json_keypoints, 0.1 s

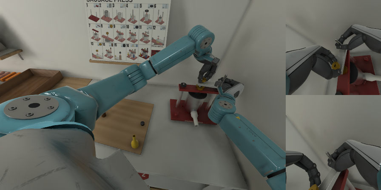R 694 136 237, 69 71 -16, 72 -68 13, 0, tips 15 38 123, 22 46 124, 5 46 122. L 643 205 235, -1 0 -100, -98 21 1, 28, tips 17 -25 124, 23 -68 125, 6 -69 125. Base. Head 47 42. Camera 110 62 553, 50 54 -67, 74 -68 0
{"right": {"points": [611.7, 50.8, 256.6, 687.2, 142.3, 235.7, 701.7, 128.7, 238.3], "thumb": [15.4, 37.7, 122.8], "index": [21.5, 46.4, 124.2], "middle": [4.6, 46.0, 122.2]}, "left": {"points": [643.8, 204.9, 354.5, 619.3, 210.5, 234.8, 666.3, 200.4, 234.3], "thumb": [17.4, -25.4, 123.9], "index": [23.3, -67.9, 124.7], "middle": [6.1, -68.9, 124.6]}, "base": [0.0, 0.0, 0.000], "head": [0.827, 0.739]}

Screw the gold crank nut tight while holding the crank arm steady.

{"right": {"points": [611.8, 50.7, 256.5, 687.3, 142.1, 235.4, 701.8, 128.6, 238.1], "thumb": [17.0, 53.1, 116.9], "index": [19.6, 33.0, 117.6], "middle": [4.7, 46.0, 122.6]}, "left": {"points": [643.2, 204.3, 354.5, 614.8, 197.8, 234.6, 671.1, 210.0, 234.5], "thumb": [15.4, -19.4, 123.9], "index": [23.4, -72.9, 124.8], "middle": [6.1, -72.5, 124.6]}, "base": [-0.1, -0.1, 0.000]}
